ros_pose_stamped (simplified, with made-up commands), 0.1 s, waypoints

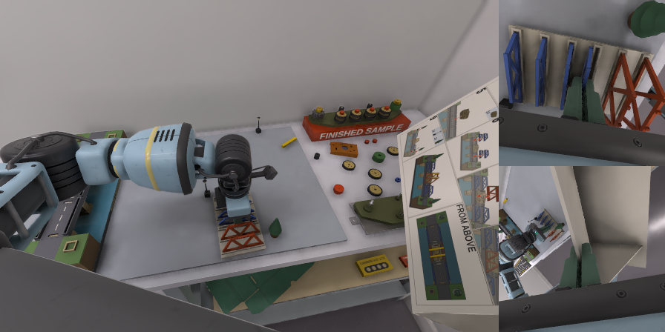R 479 -365 1256, 5 51 -86, -7 -86 -51, 3. L 432 131 891, -1 0 -100, -90 -43 1, 3. Base. Head 15 46. Camera 137 21 1404, 67 18 -72, 26 -97 0
right_pose: {position: {x: 0.4794, y: -0.3650, z: 1.2557}, orientation: {x: -0.963, y: 0.043, z: -0.017, w: 0.265}}
right_gripper: {position: 0.0027}
left_pose: {position: {x: 0.4319, y: 0.1309, z: 0.8912}, orientation: {x: 0.846, y: -0.534, z: -0.001, w: 0.003}}
left_gripper: {position: 0.0034}
base: {forward: 0.0000, left: 0.0000, turn_left: 0.000}
head: {pan: 0.262, tilt: 0.803}

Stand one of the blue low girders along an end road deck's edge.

right_pose: {position: {x: 0.4801, y: -0.3642, z: 1.2571}, orientation: {x: -0.963, y: 0.043, z: -0.017, w: 0.266}}
right_gripper: {position: 0.0033}
left_pose: {position: {x: 0.4317, y: 0.1309, z: 0.8915}, orientation: {x: 0.850, y: -0.527, z: -0.001, w: 0.002}}
left_gripper: {position: 0.0051}
head: {pan: 0.269, tilt: 0.803}
